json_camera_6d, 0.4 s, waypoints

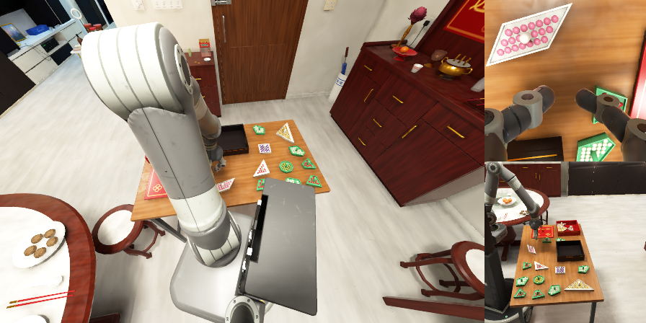R -157 36 831, -10 59 80, -99 -1 -12, 21, tips 0 -23 176, 30 125 157, 0 21 178, -30 124 157. Base. Head -76 53. Camera 812, 0 -60 -80
{"arm": {"position": [-0.157, 0.036, 0.831], "rotation": [0.067, 0.804, -0.591, -0.993, -0.006, -0.120], "gripper": 0.021, "thumb": [0.000, -0.023, 0.176], "index": [0.030, 0.125, 0.157], "middle": [0.000, 0.021, 0.178], "ring": [-0.030, 0.124, 0.157]}, "base": [0.000, 0.000, 0.000], "head": [-1.321, 0.929]}

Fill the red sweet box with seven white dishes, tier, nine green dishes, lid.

{"arm": {"position": [-0.107, 0.081, 0.820], "rotation": [0.097, 0.798, -0.594, -0.991, 0.023, -0.131], "gripper": 0.020, "thumb": [0.000, -0.023, 0.176], "index": [0.030, 0.125, 0.157], "middle": [0.000, 0.021, 0.178], "ring": [-0.030, 0.124, 0.158]}, "base": [0.000, 0.000, 0.000], "head": [-1.321, 0.929]}
